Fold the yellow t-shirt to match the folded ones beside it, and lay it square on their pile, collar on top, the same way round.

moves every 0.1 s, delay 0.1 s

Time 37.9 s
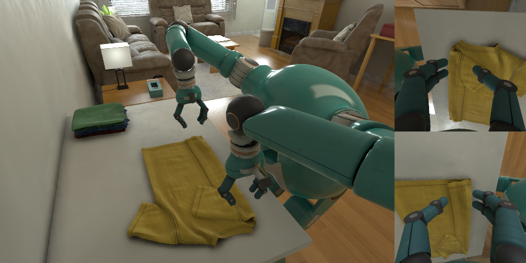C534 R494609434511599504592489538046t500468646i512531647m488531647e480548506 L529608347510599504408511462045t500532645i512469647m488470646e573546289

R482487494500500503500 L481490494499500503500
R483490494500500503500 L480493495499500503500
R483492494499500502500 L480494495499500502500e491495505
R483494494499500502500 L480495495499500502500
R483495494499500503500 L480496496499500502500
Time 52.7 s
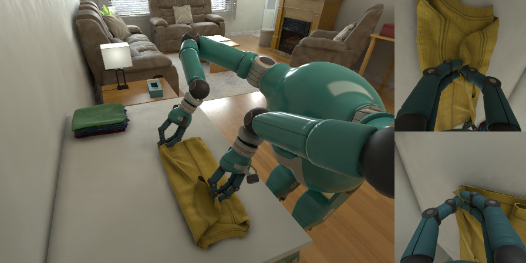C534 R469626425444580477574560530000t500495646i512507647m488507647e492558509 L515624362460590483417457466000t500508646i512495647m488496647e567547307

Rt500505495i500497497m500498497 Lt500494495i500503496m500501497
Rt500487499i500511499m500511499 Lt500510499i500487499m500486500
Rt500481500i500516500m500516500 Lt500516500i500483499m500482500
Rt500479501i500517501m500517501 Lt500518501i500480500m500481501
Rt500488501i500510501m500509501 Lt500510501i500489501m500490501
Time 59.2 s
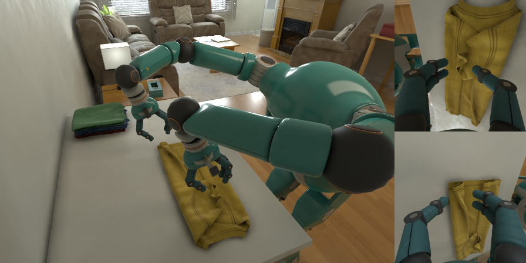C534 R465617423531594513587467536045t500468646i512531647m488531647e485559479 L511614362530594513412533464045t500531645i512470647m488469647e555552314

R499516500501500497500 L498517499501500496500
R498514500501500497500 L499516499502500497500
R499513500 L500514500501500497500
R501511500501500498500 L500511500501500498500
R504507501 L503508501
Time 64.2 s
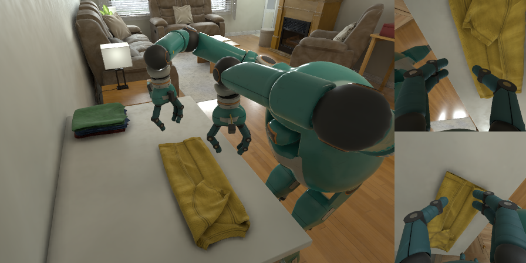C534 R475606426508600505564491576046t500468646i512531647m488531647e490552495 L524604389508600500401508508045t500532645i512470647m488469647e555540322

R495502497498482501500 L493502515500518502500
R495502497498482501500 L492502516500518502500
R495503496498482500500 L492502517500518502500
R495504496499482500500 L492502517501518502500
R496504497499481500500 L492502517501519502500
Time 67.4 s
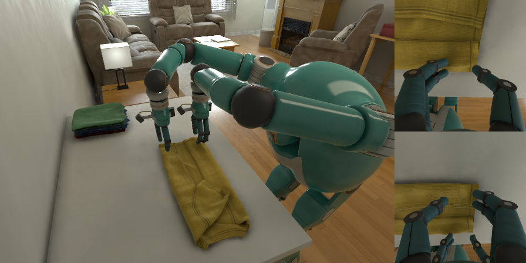C534 R471623420503600501465500594046t500468646i512531647m488531647e486562492 L501623431495600498465500594045t500532645i512470647m488469647e530557363

R500508501 L500508501
R500509501 L500509501500500499500
R500509501500500501500 L500509501
R500509501 L500509500500500499500
R500508500 L500509500
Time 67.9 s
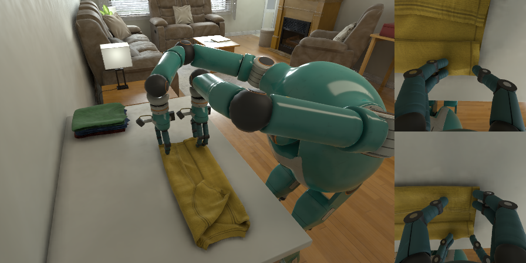C534 R470627421503600501465500594046t500468646i512531647m488531647e486564492 L500627431496600498465500594045t500532645i512470647m488469647e530560363

R500508499 L500508500
R500507500 L500506500
R500505500 L500505500
R500503500
L500503500
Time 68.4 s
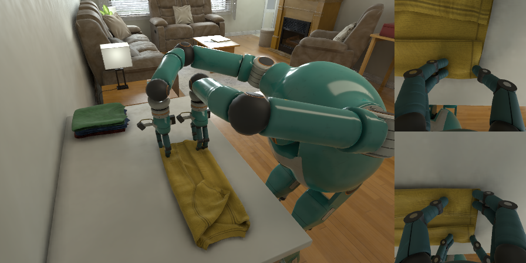C534 R470630420502600501465500594045t500469645i512530646m488531646e485566492 L500630431497600499465500594044t500531645i512470647m488469646e529562363

Rm500499500
hold
Rt500504500i500497500m500496500 Lt500497501i500504500m500504501
R500503500t500505500i500496500m500495500 Lt500496500i500505500m500505500
Ri500496500 L500503499t500495500i500505500
Rt500505500i500496500m500495500 Lt500495500i500505500m500505500
Rt500505500i500496500m500495500 Lt500495500i500505500m500505500
Rt500505500i500496500 Lt500495500i500505500m500505500
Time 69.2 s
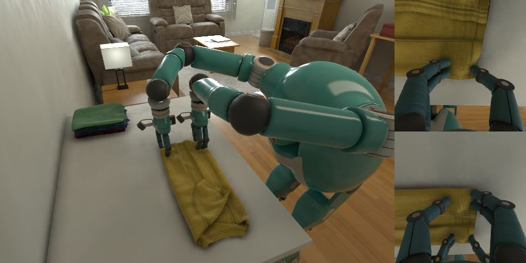C534 R470630420502600501465500594036t500474645i512526646m488526646e485566492 L500630431497600499465500594035t500527645i512475647m488474647e529562363

Rt500505500i500496500m500495500 Lt500495500i500505500m500505500
Rt500505500i500496500 Lt500495500i500505500m500505500
Rt500505500m500496500 Lt500495500i500505500m500505500
Rt500505500i500496500m500496500 Lt500495500i500505500m500505500
Rt500505500m500496501 Lt500495500i500505500m500505500
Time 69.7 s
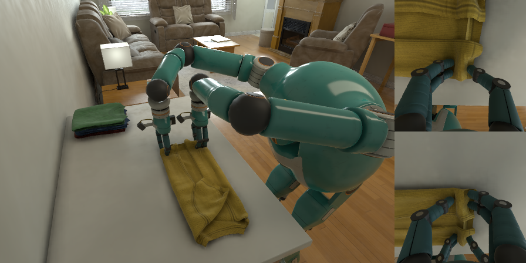C534 R470630420502600501465500594023t500481646i512521646m488520646e485566492 L500630431497600499465500594021t500520645i512482647m488480646e529562363

Rt500505500i500496501m500496501 Lt500496500i500506500m500505500
Rt500505500m500495500 Lt500496500i500506500m500505500
Rt500505500i500496501m500494500 Lt500496500i500506500m500505500
Rt500505500i500495500m500494500 Lt500496500i500506499m500505500
Rt500506500i500495500m500494500 Lt500496500i500506499m500505500
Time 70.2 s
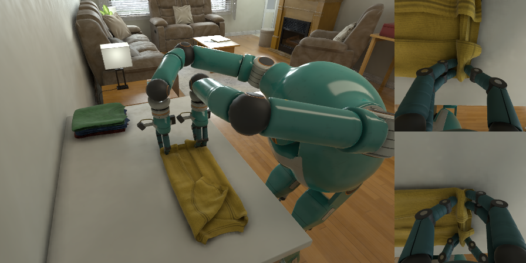C534 R470630420502600501465500594013t500486646i512517647m488516647e485566492 L500630431497600499465500594011t500515645i512488647m488486647e529562363

Rt500506500i500494500m500494500 Lt500496500i500506499m500505500
Rt500506500i500494500m500494500 Lt500501500i500506500m500505500
Rt500501499i500494499m500493499 Li500506500m500506500
Rt500501499i500493499m500497499 Li500507500m500506500
Ri500493499 Li500508499m500507499
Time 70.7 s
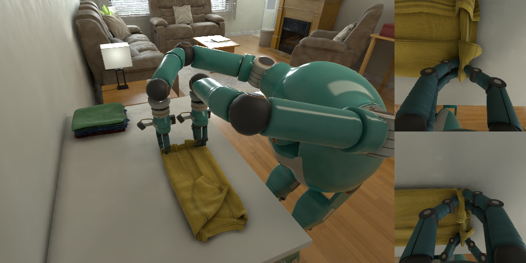C534 R470630420502600501465500594006t500489647i512512647m488511648e485565492 L501630431497600499465500594007t500515645i512493648m488490647e529562363

Ri500493499 Lm500507499
Rt500506498i500496498m500495498 Lt500499500i500504499m500507499
Rt500514493i500490495m500488495 Li500504498m500502499
Rt500522489i500484492m500483492 Lt500490496i500510495m500508496
R500504500t500523487i500482491m500481491 Lt500481492i500516492m500514493
Lt500476488i500520489m500518490
Rm500482492 Lt500477489
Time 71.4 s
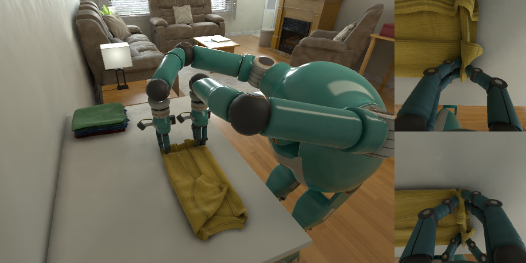C534 R470630420502600501465500594002t500491645i512509646m488510646e485566492 L500630431497600499465500594003t500516645i512496647m488496646e529562363

Lm500517491
R500503499 L500503499
hold
R501503499 L501503499
hold
hold
R500503498 L501503498500501499500
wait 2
R501503499
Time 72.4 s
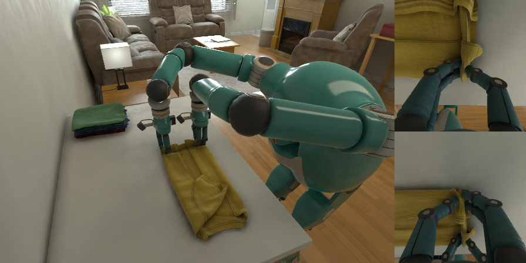C534 R471630420502600501465500594002t500491645i512509646m488510646e485566491 L501630430497600499465500594003t500516645i512497647m488496646e529562362

hold
R500503498 L501503498
hold
R501503499
R501503499 L500503498
hold
R500503499
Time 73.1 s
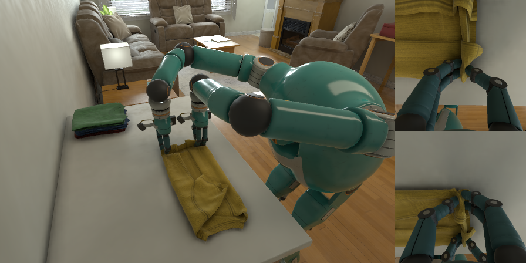C534 R471630419502600501465500594002t500491645i512509646m488510646e485566491 L501630430497600499465500594003t500516645i512497647m488496646e530562362

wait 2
R500499499 L501499499
R500495499 L501495498
R500491498 L501491498500500500500
R501488498 L501488498
R501487497 L501487498
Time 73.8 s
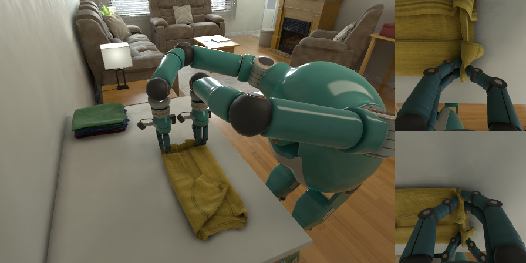C534 R471628419503600501465500594002t500491645i512509646m488509646e485565491 L501628429497600499465500594003t500516645i512497647m488496646e530560361

R501487497e502490498 L501487497
R501486496e502489498 L501486496500500501500
R501485495500500501500e501493496 L501485496
R502485494e501495496 L502484495e504487496
R502485493500500500500e501493495 L503485493
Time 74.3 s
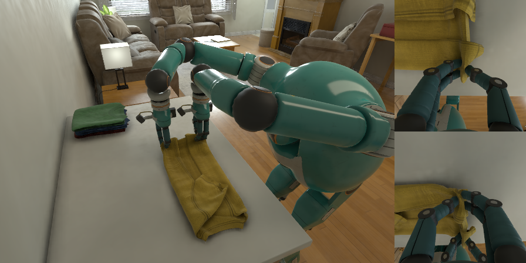C534 R472621417502600501465500594002t500491645i512509646m488509646e486561489 L502621428496600499465500594003t500516645i512497647m488496646e531556359

R503482491e501492493 L503483491
R504483490 L503483489
R504483488 L504482488
R504483486 L505483487
R506484485 L505484486
